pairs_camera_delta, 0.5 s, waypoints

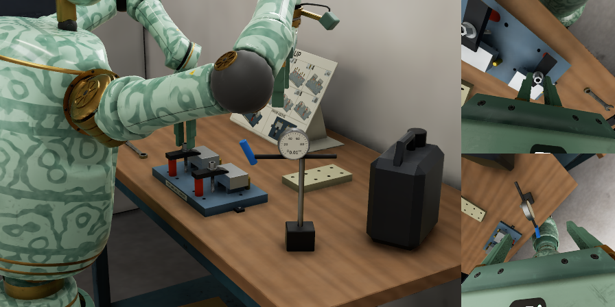R 90 -113 1381, 0 94 35, -14 35 -93, 110. L -107 -27 1822, 0 94 35, -80 -21 56, 23. Base. Camera 716, -1 -94 -35

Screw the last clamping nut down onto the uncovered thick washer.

R: position x=+0 y=+0 z=+0 | L: position x=+0 y=+0 z=-1 rotation rx=+0.0 ry=+0.1 rz=+0.0 grip=-23 | base forward=+0 left=+0 turn_left=+0.0
